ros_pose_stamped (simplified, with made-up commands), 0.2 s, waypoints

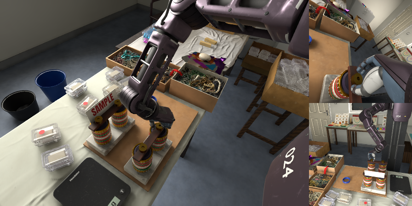R 341 -252 175, 0 0 -100, -66 -75 0, 34, tips 12 16 104, 20 62 105, 5 62 105, -8 34 55, -18 33 50. Base. Camera 222 107 693, 26 -63 -73, -89 -46 8
pose: {position: {x: 0.3411, y: -0.2515, z: 0.1749}, orientation: {x: 0.935, y: -0.354, z: -0.002, w: 0.000}}
gripper: {position: 0.0335}
thumb: {thumb_x: 0.0124, thumb_y: 0.0159, thumb_z: 0.1044}
index: {index_x: 0.0200, index_y: 0.0620, index_z: 0.1053}
middle: {middle_x: 0.0054, middle_y: 0.0621, middle_z: 0.1055}
ring: {ring_x: -0.0081, ring_y: 0.0338, ring_z: 0.0554}
little: {little_x: -0.0181, little_y: 0.0329, little_z: 0.0498}
base: {forward: 0.0000, left: 0.0000, turn_left: 0.000}

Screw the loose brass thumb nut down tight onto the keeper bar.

pose: {position: {x: 0.3414, y: -0.2504, z: 0.1749}, orientation: {x: 0.953, y: -0.304, z: -0.002, w: 0.000}}
gripper: {position: 0.0341}
thumb: {thumb_x: 0.0125, thumb_y: 0.0160, thumb_z: 0.1045}
index: {index_x: 0.0202, index_y: 0.0615, index_z: 0.1054}
ring: {ring_x: -0.0081, ring_y: 0.0338, ring_z: 0.0548}
little: {little_x: -0.0180, little_y: 0.0330, little_z: 0.0498}
base: {forward: 0.0005, left: 0.0007, turn_left: -0.001}
